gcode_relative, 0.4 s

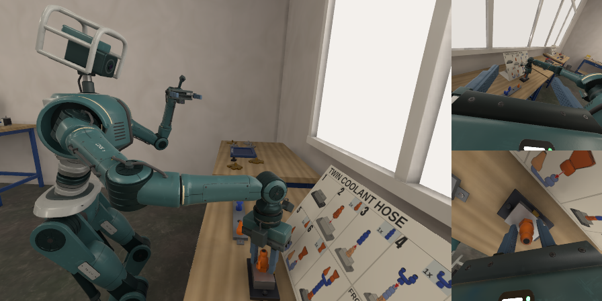R 517 -509 52, 0 0 -100, 59 -80 0, 40. L 409 130 461, 30 -95 -7, -95 -30 4, 110. Base. Camera 285 -912 455, 28 93 -24, 96 -28 3

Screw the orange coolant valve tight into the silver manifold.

T1 G91 G1 X0.0 Y-0.1 Z-0.4 A0.0 B0.0 C0.0 S1.3
